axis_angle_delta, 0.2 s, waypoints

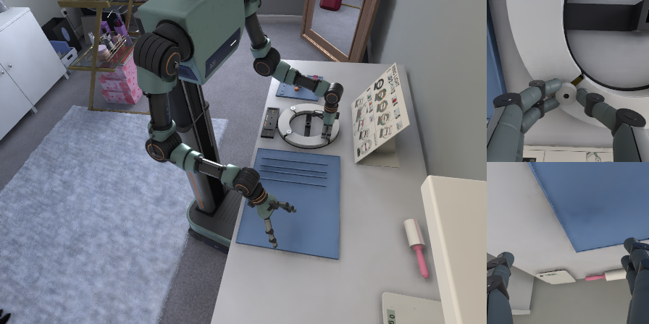R 470 -290 137, 55 0 -83, 0 100 0, 126, tips 0 -75 146, 12 74 147, -12 74 147. L 448 293 48, -1 -4 -100, -25 97 -4, 16, tips 0 17 145, 12 -15 146, -12 -17 146. Base. Camera 653 -770 1121, -35 53 -77, 88 46 -8

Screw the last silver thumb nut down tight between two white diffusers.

right position: 0.0 -0.1 0.0; rotation: 0.92 0.27 -0.29 0.4; thumb: 0.0 0.0 0.0; index: 0.0 0.0 0.0; middle: 0.0 0.0 0.0
left position: 0.2 0.0 -0.1; rotation: 0.00 0.00 -1.00 52.6; gripper: 0.2; thumb: 0.0 -1.2 -0.5; index: 0.0 0.9 -0.3; middle: 0.0 0.9 -0.2
base: 0.0 0.0 0.0
